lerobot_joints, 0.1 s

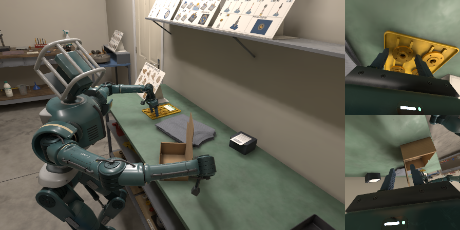R joints 94 33 -91 45 136 -89 -79, 599 -194 159, -9 70 -71, -100 -6 6, 40. L joints 128 105 -125 100 -105 82 -146, 345 589 27, 19 11 -98, -59 81 -2, 70. Torso joints 352. Base. Camera 509 -919 781, -2 89 -45, 100 4 4
{"right_j1.pos": 94.2, "right_j2.pos": 33.0, "right_j3.pos": -90.5, "right_j4.pos": 44.5, "right_j5.pos": 136.1, "right_j6.pos": -89.5, "right_j7.pos": -79.4, "right_grip.pos": 36, "left_j1.pos": 127.7, "left_j2.pos": 104.8, "left_j3.pos": -125.5, "left_j4.pos": 99.6, "left_j5.pos": -104.6, "left_j6.pos": 81.7, "left_j7.pos": -146.0, "left_grip.pos": 64, "t1.pos": 351.5, "forward.pos": 0.0, "left.pos": 0.0, "turn_left.pos": 0.0}

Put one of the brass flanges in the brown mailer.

{"right_j1.pos": 94.2, "right_j2.pos": 33.0, "right_j3.pos": -90.5, "right_j4.pos": 44.5, "right_j5.pos": 136.1, "right_j6.pos": -89.5, "right_j7.pos": -79.4, "right_grip.pos": 36, "left_j1.pos": 127.6, "left_j2.pos": 104.7, "left_j3.pos": -125.6, "left_j4.pos": 99.5, "left_j5.pos": -104.6, "left_j6.pos": 81.3, "left_j7.pos": -145.9, "left_grip.pos": 64, "t1.pos": 351.5, "forward.pos": 0.0, "left.pos": 0.0, "turn_left.pos": 0.0}
